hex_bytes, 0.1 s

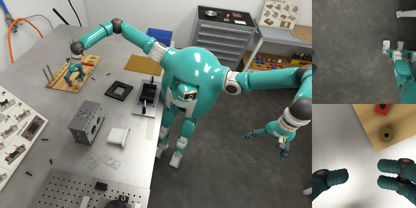R -470 795 859, -27 95 -17, 54 29 79, 34, tips 0 -27 129, 12 24 130, -12 24 130. L 485 612 343, 0 100 -1, -87 0 49, 126, tips 0 75 145, 12 -74 147, -12 -74 147. Base. Camera 1804, 6 75 66, 100 -8 0

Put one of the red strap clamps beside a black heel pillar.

90383B87775D7D78C6B75800800800800800800800800800800800800800800800000800800800800800800800800800800800800
